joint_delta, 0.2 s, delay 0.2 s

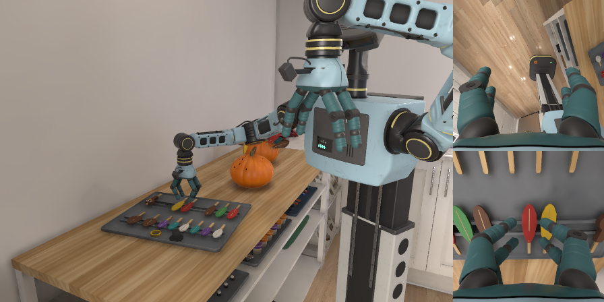R joints -18 64 19 97 65 -91 50, 366 -525 67, 1 0 -100, 61 -79 0, 35, tips 19 -26 131, 19 25 131, -19 26 131, -19 -25 131. L joints 151 39 -127 85 -48 102 -55, 449 238 458, 0 0 -100, 0 -100 0, 112, tips 19 66 131, 19 -66 131, -19 -66 131, -19 66 131. Torso joints 760. Base. Camera 907 668 587, -51 -82 -25, -85 53 -1

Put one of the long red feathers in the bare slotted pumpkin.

R532485432463477541502499i500500500m500500500r500500500 B500500500
